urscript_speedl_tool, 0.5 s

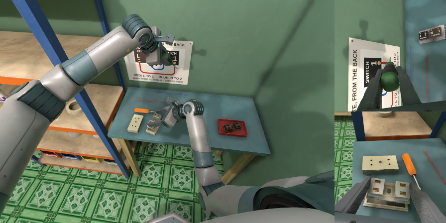R -69 649 507, -69 65 32, 43 0 90, 85. L -1 379 637, 35 72 60, 2 63 -77, 29. Base. Head -17 49. Camera 723, 0 76 65, 100 0 0

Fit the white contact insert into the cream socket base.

speedl(in_tool([-0.019, 0.003, 0.007, 0.08, 0.15, 0.11]), a=5) # right
rq_move(106) # right
speedl(in_tool([0.000, 0.000, 0.000, 0.00, 0.00, 0.00]), a=5) # left
rq_move(218) # left
set_base([0.000, 0.000, 0.000])
set_head([0.00, 0.00])
